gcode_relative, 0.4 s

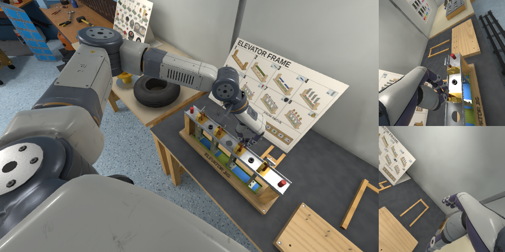R 391 -470 557, 0 0 -100, 100 0 0, 96, tips 15 -12 123, 21 106 124, 4 106 125, -13 107 122, -28 104 102. L 470 57 229, 0 0 -100, -22 98 0, 0, tips 16 -39 123, 24 -55 125, 6 -53 123, -10 -41 58, -21 -40 53. Base. Camera 112 42 700, 51 34 -79, 56 -83 0

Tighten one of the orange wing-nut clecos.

T2 G91 G1 X-0.3 Y-0.7 Z0.3 A-0.1 B0.1 C-38.6 S0.0
T2 M100 (thumb) -0.7 7.2 2.3
T2 M100 (index) 0.8 -4.1 1.7
T2 M100 (middle) -0.2 -3.4 1.3
T2 M100 (ring) 0.1 -0.4 -1.0
T2 M100 (little) -0.4 -0.9 -1.2
